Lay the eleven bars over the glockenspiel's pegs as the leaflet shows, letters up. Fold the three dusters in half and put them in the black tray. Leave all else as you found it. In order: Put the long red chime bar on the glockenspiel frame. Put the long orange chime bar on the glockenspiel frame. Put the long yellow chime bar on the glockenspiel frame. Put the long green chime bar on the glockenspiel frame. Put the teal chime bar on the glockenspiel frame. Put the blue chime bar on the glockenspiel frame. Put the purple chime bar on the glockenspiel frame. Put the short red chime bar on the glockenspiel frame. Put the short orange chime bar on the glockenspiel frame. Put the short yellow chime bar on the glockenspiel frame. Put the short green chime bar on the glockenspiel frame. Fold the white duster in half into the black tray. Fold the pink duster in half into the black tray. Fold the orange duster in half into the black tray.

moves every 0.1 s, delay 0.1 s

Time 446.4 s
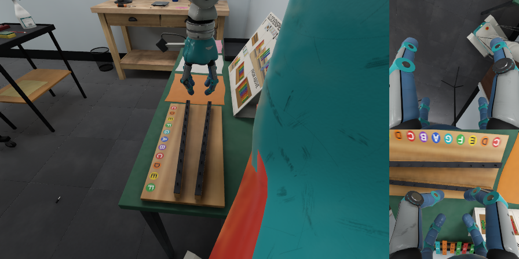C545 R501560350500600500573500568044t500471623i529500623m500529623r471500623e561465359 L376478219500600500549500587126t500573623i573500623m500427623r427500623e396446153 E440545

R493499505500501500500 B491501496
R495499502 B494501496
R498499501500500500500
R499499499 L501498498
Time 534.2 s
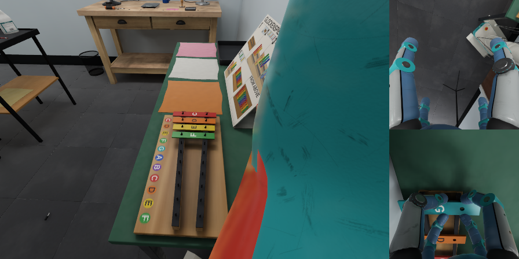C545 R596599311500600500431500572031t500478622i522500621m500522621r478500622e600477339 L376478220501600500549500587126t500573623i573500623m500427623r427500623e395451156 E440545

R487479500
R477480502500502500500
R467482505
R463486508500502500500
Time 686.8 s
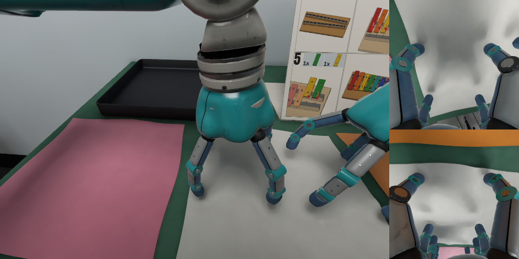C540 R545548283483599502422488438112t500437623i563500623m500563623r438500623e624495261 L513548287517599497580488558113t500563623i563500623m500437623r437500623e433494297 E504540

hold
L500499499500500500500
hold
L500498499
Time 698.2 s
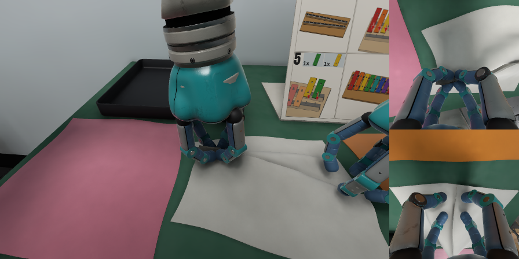C540 R550547280483598502422488439037t500474623i525500623m500525623r475500623e628492257 L506542288517598498579488561006t500510620i510500620m500491620r493500619e425490298 E504540

R497498500t500495500i506500500m500506500r495500500 L500493499
Rt500495500i506500500m500506500r495500500 L500494500
R498499499t500495500i505500500m500505500r495500500
R497499499t500495500i506500500m500506500r494500500 L500498499
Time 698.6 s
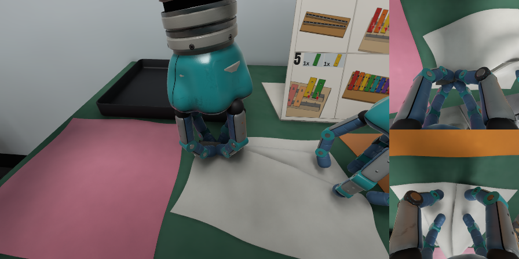C540 R549547281483598502422488439048t500469623i531500623m500531623r470500623e627493258 L505540288517598498579488561006t500510620i510500620m500491620r493500619e425489299 E504540

R497498500t500495500r495500500
R498498500t500495500i506500500m500506500r494500500
R498499499t500496500r495500500
R497499499t500495500i506500500m500506500r494500500
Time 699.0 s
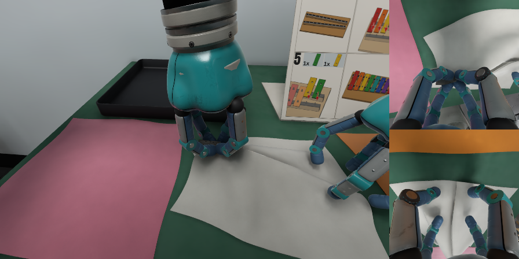C540 R547547281483598502422488439061t500463623i537500623m500537623r463500623e626493259 L505540288517598498579488561006t500510620i510500620m500491620r493500619e425489299 E504540

R497499500t500496500
R497499500t500494500i506500500m500506500r494500500
hold
R498499499t500494500i506500500m500506500r494500500
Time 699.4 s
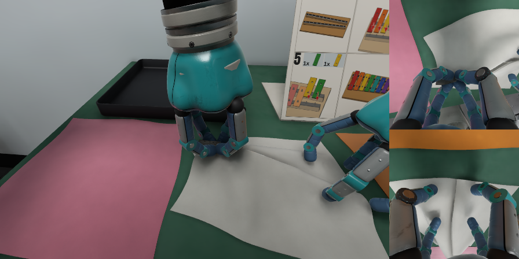C540 R546547281483598502422488439070t500458623i542500623m500542623r458500623e626494259 L505540288517598498579488561006t500510620i510500620m500491620r493500619e425489299 E504540

R497500500i505500500m500505500r495500500
R497500500t500494500i506500500m500506500r494500500
R498500500i505500500m500505500
R497500499t500495500i505500500m500505500r495500500
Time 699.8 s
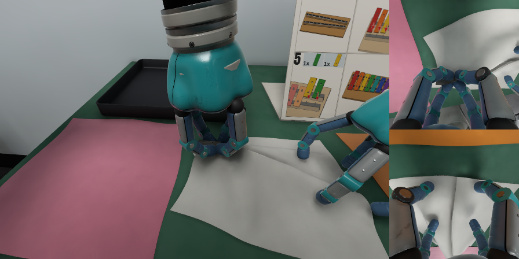C540 R545547281483599502422488439082t500452623i548500623m500548623r452500623e625494260 L505540288517598498579488561006t500510620i510500620m500491620r493500619e425489299 E504540

hold
R497499499
R497500500
hold
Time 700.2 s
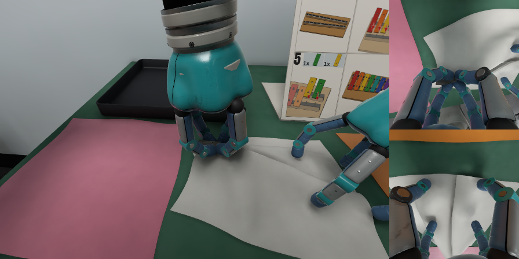C540 R544548281483598502422488439091t500447623i552500623m500552623r448500624e624495261 L505540288517598498579488561006t500510620i510500620m500491620r493500619e425489299 E504540

hold
hold
R498499499
R496499499
R494500500
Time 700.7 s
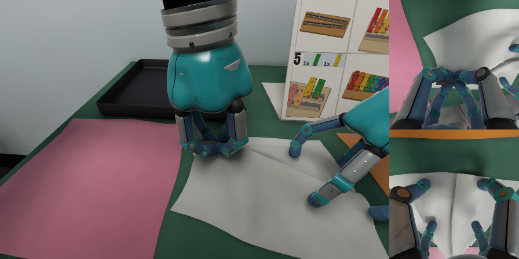C540 R544548281483598502422488439092t500447623i552500623m500552623r448500623e623495261 L505540288517598498579488561006t500510620i510500620m500491620r493500619e425489299 E504540

R493501500
R493501499
R493500499
R494500500
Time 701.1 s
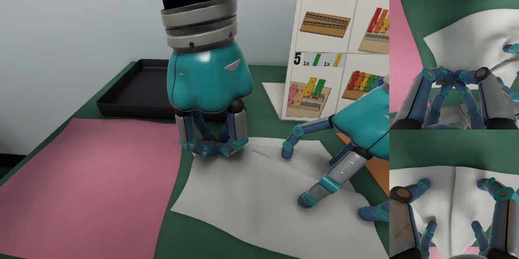C540 R541549281483598502422488439092t500447623i552500623m500552623r448500623e621497263 L505540288517598498579488561006t500510620i510500620m500491620r493500619e425489299 E504540

R496500500
hold
hold
hold
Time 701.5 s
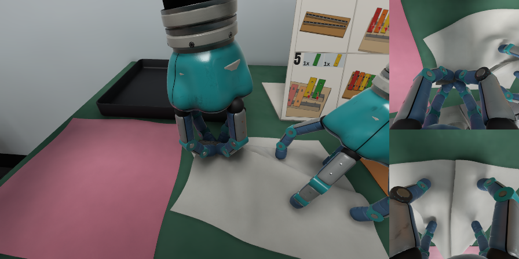C540 R539549281483598502422488439092t500447623i552500623m500552623r448500623e619498264 L505540288517598498579488561006t500510620i510500620m500491620r493500619e425489299 E504540

hold
R499500499
R499501499
R499502499
R500502499
R500501499
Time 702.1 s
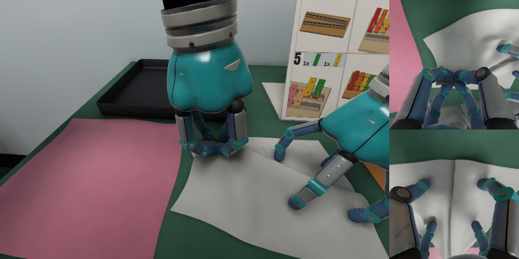C540 R539550281483598502422488439092t500447623i552500623m500552623r448500623e619498264 L505540288517598498579488561006t500510620i510500620m500491620r493500619e425489299 E504540

R500501500
R499501500
hold
R500501499
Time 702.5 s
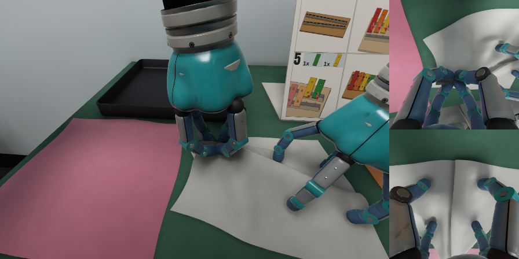C540 R538551281483599502422488439092t500447623i553500623m500552623r448500623e619499264 L505540288517598498579488561006t500510620i510500620m500491620r493500619e425489299 E504540

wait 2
Rt500505500i495500500m500496500r503500500
R501500499t500510500i488500500m500489500r511500500
R502501499t500517498i478500498m500478498r522500498
Rt500523496i467500494m500469494r531500494
R501501500t500524494i466500491m500470491r531500491
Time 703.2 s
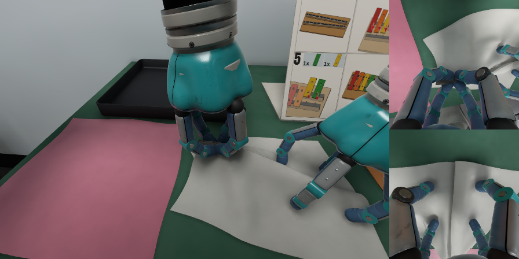C540 R539551281483599502422488439067t500459623i542500622m500539623r461500623e619499264 L505540288517598498579488561006t500510620i510500620m500491620r493500619e425489299 E504540

R501500500t500517497i479500495m500481495r519500495
R502499499t500507499i493500498m500494498r506500498
R502499499t500493503i510500504m500510504r489500504
Rt500486504i519500506m500519506r481500506
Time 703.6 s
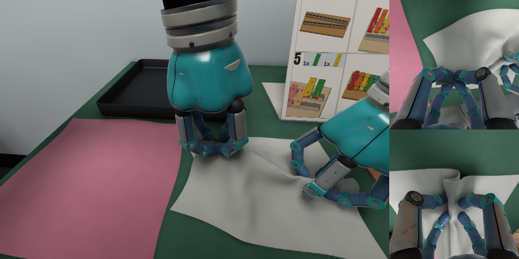C540 R540552281483599502422488439024t500479619i516500616m500516617r484500617e620499263 L505540288517598498579488561006t500510620i510500620m500491620r493500619e425489299 E504540

R501499499t500481504i524500506m500524506r476500506
R502499499t500490502i514500503m500514503r487500503
Rt500490502i510500502m500509501r492500501
R503501499t500494501i505500501m500501500r499500500
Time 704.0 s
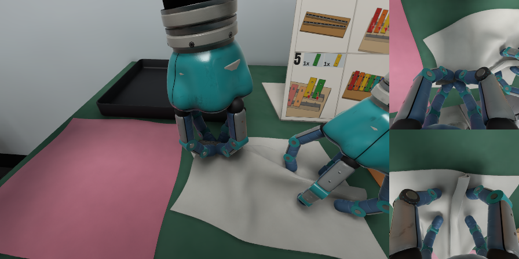C540 R540552281483598502422488439059t500465622i534500622m500537623r463500623e620499263 L505540288517598498579488561006t500510620i510500620m500491620r493500619e425489299 E504540

R503501499i505500501
R504502499t500501500i498500500m500495499r505500499
Rt500508498i489500498m500487497r513500497
R504502499t500515496i479500494m500478493r523500493
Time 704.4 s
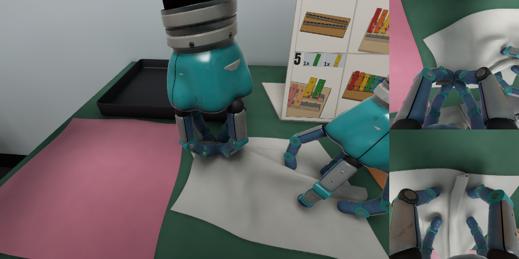C540 R541552281483598502422488439061t500464623i535500622m500538623r462500623e621498262 L505540288517598498579488561006t500510620i510500620m500491620r493500619e425489299 E504540

R503502499t500521493i472500489m500472489r529500489
Rt500519493i476500489m500476490r524500490
R501499499t500510498i489500497m500489498r511500497
R502500499t500502501i499500502m500499502r501500502
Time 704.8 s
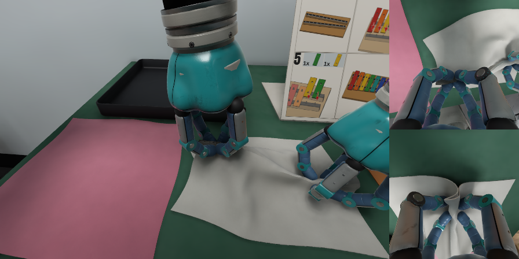C540 R542552281483598502422488439012t500485616i509500613m500510614r490500614e622498261 L505540288517598498579488561006t500510620i510500620m500491620r493500619e425489299 E504540

R502501499t500494504i509500506m500508505r492500505
R502501499t500489505i516500508m500514507r486500507
Rt500488505i517500507m500516507r484500506
R502501499t500489505i512500505m500510504r490500504
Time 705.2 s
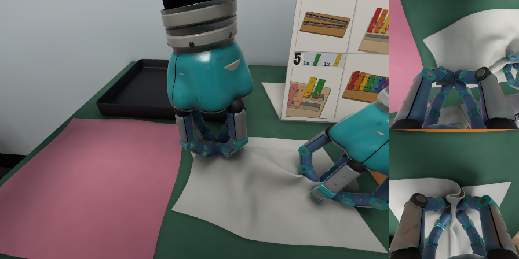C540 R542553281483598502422488439019t500483619i515500618m500516619r484500619e622498261 L505540288517598498579488561006t500510620i510500620m500491620r493500619e425489299 E504540

R503502499t500489505i511500504m500504502
R504502499t500496503i501500502m500495499r505500499
Rt500504499i490500497m500484494r516500494
R505503499t500512495i480500490m500474487r526500487
